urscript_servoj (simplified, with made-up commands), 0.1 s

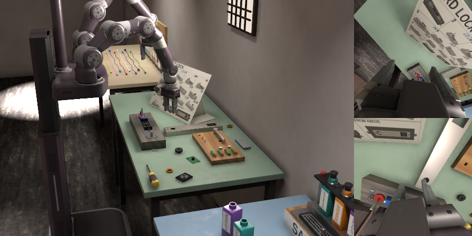R joints -21 52 23 79 1 26 -13, 471 -28 116, 0 1 -100, 56 -83 0, 45. L joints 15 26 6 108 1 41 32, 433 289 314, -1 -1 -100, 73 -68 0, 94. Torso joints 858. Base. Camera -20 -2121 938, 23 90 -38, 97 -24 0
right: servoj([-0.3697, 0.9013, 0.4097, 1.3718, 0.0129, 0.4507, -0.2337])
right: rq_move(132)
left: servoj([0.2657, 0.4537, 0.0995, 1.8769, 0.0090, 0.7183, 0.5510])
left: rq_move(0)
set_torso([0.858])
set_base([0.000, 0.000, 0.0000])

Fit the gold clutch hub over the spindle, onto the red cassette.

right: servoj([-0.2702, 1.0427, 0.3356, 1.2001, -0.0050, 0.5490, 0.0552])
left: servoj([0.2653, 0.4556, 0.0990, 1.8746, 0.0083, 0.7202, 0.5519])
set_base([0.000, 0.000, -0.0001])
